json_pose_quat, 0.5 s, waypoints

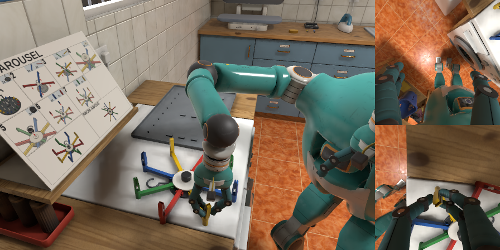R 538 -84 55, 9 -2 -100, 79 -60 8, 6, tips 0 -14 145, 12 12 146, -12 6 147. L 346 136 206, 0 0 -100, 0 -100 0, 126, tips 0 75 145, 12 -74 147, -12 -74 147. Base. Camera 807 272 589, -43 -73 -54, -86 51 -1
{"right": {"position": [0.538, -0.084, 0.055], "rotation": [0.027, 0.895, 0.444, 0.036], "gripper": 0.006, "thumb": [0.000, -0.014, 0.145], "index": [0.012, 0.012, 0.146], "middle": [-0.012, 0.006, 0.147]}, "left": {"position": [0.346, 0.136, 0.206], "rotation": [0.000, 1.000, 0.000, 0.000], "gripper": 0.126, "thumb": [0.000, 0.075, 0.145], "index": [0.012, -0.074, 0.147], "middle": [-0.012, -0.074, 0.147]}, "base": [0.000, 0.000, 0.000]}

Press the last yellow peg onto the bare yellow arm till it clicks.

{"right": {"gripper": 0.000, "thumb": [0.000, 0.008, 0.134], "index": [0.012, -0.009, 0.137], "middle": [-0.012, -0.007, 0.140]}}
